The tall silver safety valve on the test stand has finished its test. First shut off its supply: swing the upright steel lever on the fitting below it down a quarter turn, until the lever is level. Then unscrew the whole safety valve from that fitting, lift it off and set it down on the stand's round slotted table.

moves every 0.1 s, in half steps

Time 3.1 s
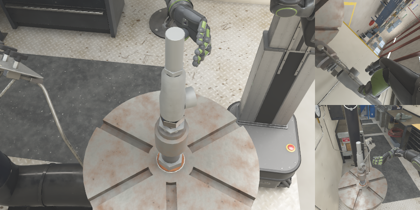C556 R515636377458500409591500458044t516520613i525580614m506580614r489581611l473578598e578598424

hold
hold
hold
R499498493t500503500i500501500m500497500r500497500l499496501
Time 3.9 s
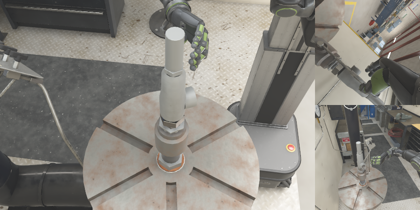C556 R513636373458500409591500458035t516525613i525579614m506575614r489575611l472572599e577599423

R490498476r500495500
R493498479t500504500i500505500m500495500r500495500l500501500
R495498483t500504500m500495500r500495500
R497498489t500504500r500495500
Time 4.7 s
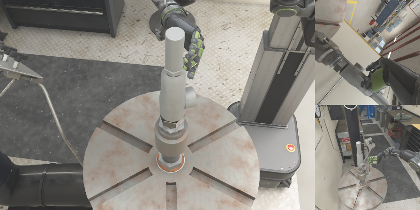C556 R510636368458500409591500458024t517534613i525584613m506563614r489563611l472576599e575600422

R480500503497500483500t500504500m500495500r500494500
R463502505496500473500t500504500m500499500r500499500
R449504508495500466500t500504500m500501500r500500499
R438510511493500459500t500503499i500498500m500498499r500505499
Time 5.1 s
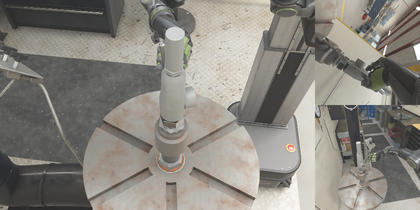C556 R503636369459506409589482459020t516538614i525584613m506563615r489563612l472577599e568602424

R429518511493502450500t501510496i500494500m500495498l501499500
R425526512494502448500t502516493i500491501m500492498
R425534512492502443500t502516492i499492500m500492497r500499500
R429542513492502443500t502512495m499491497r500496499
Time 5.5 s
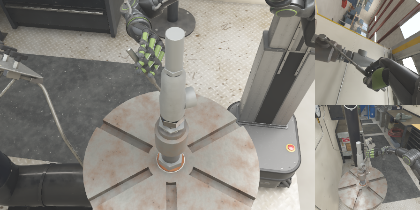C556 R490641370462515409579454460008t517546610i525576614m507563615r489568612l472576599e553611429

R433550515491500442500t501508497i500496500m499489496r500494498
R439556515491500442500i500498500r500493498
R445562512492502443500t502508497i500498500m499489496r500495499
R452568514492502443500t502509496i500498500m499489496
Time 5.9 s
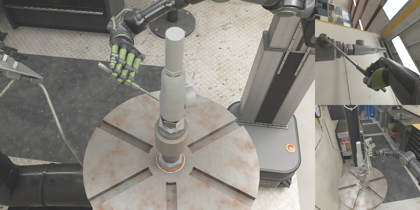C556 R476654371471524408552423463004t516546610i524572614m506560615r489565611l472576599e541625434

R460570514492502443500t502510496i500498500
R467572512492502446500
R476568510493502450500i500498500m500489496r500496499
R484562510493502456500t502511496m500488496
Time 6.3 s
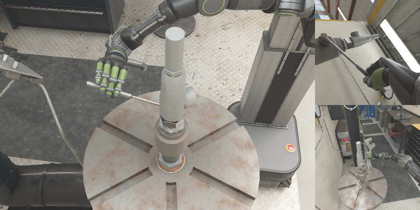C556 R469667372480529406521408467003t516546611i524570614m507560615r489565611l472576599e535639437

R490554510495500460500i500498500
R494546508495500466500t502512496i500498500m498487495
R497540508496502470500t502513496i500498500m498486495
R501530507496502479500t502514495i500497499m498485494r500496499
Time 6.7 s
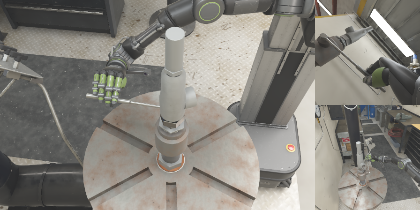C556 R468676373486530406502405470002t517546612i524569614m507560616r489565611l472576599e534648439

R501524507497502483500
hold
Rt503515494m497484493r500495499
hold
hold
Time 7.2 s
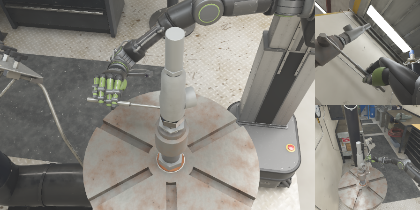C556 R468679373488530405495405471001t517546612i524566613m510560616r489565611l472576599e534650439

R504500507
hold
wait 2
Rt501508497m497492497r500497499
R504496510t499500500m500499500r500499500
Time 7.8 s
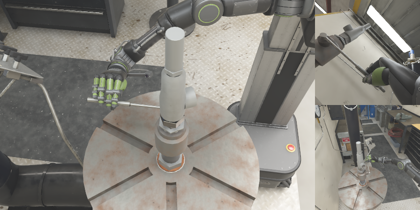C556 R468679373488530405495405471001t517546613i525566613m509560616r489565611l472576599e534650439

Rt500499500i500501500m500501500r500501500l500501500
Rt500499499i500502500m501501499r500502500l500502500
Rt500499499i500503500m500501499r500502500l500503499
Rt500497499i500503500m500501499r500502500l500503499
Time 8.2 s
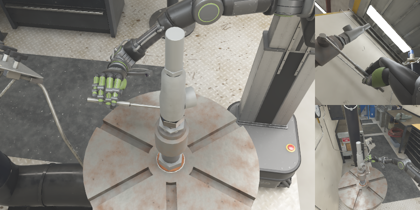C556 R468679374487530405495405471007t517543613i525569613m510564617r489568612l472578598e534649440

Rt500486500i500511501m500507498r500507499l500508498
Rt500478499i500516500m498514497r499509499l499513496
Rt500477501i500521499m497521497r499516500l499516494
Rt499480500i500520496m498518498r500516500
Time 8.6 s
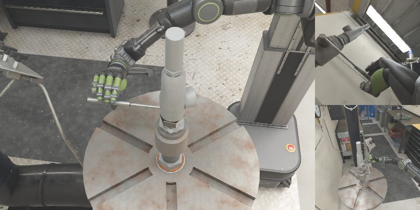C556 R468679374487530405495404471032t517529612i525581613m509573614r489575611l472586596e534649440

Rt499484501i500516497m498515500r500514500
Rr500509500l499505497e503500489
R504498499i500504499m499504501r500504500l499505497e506502472
Ri500499500r500501500l499505497e509506458
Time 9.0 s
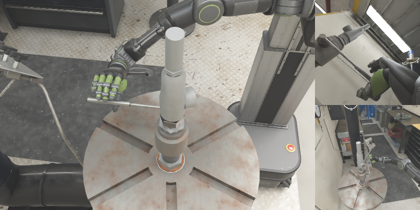C556 R468679374487530405495404471068t516511613i525600610m507591614r489592611l472592594e534649437

Ri500497501e509512455
Ri500497501l500503499e512514458
Ri500497501l500501499e513516459
Ri500496501l500499500e512520463
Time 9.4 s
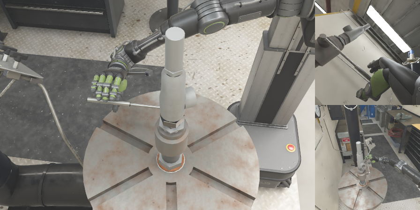C556 R468679374488530405495405471069t516509613i525597611m506592614r489592611l471595592e536651429

Ri500496501l500498501
Ri500496501l500497502
Ri500496501
Rl500497502
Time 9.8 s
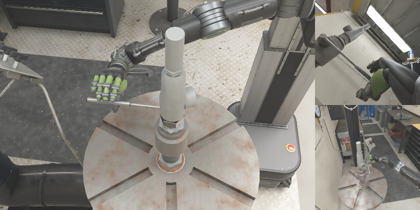C556 R468679374488530405495405471067t516509613i525593612m506592614r489592611l471593593e537653426

hold
R503496500
Re514536469
Re532576447
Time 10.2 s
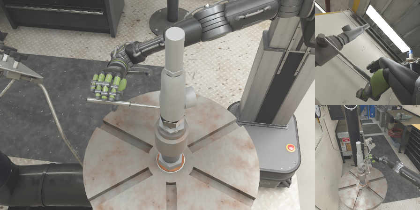C556 R467678375487530405495405471065t516509613i525590612m506592614r489592611l471590595e538654424

hold
hold
hold
hold
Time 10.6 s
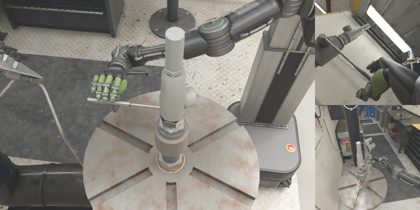C556 R468679374488530405495405471065t516509613i525590612m506592614r489592611l471590595e542662419

Re493482510
Re484472518
Re483464525
Re483470528
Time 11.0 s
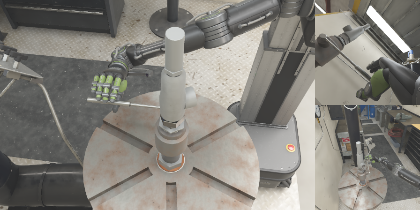C556 R468679374487529405495404471065t516509613i525590612m506592614r489592611l471590595e540657421

Re483472531
Re484476532
R504498501
R504496504501500499500
